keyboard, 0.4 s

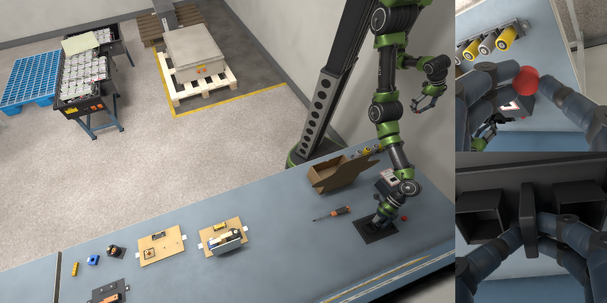R 647 1137 346, 8 97 -25, 95 0 31, 7, tips 0 -13 145, 12 11 146, -12 11 146. L 949 938 881, -25 93 -27, 96 20 -19, 15, tips 0 14 145, 12 -18 147, -12 -18 147. Base. Camera 1196, -6 82 58, 100 7 0

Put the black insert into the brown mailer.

R> r10 x7 thumb 0 3 -3 index 0 -3 -2 middle 0 -3 -2 L> x15
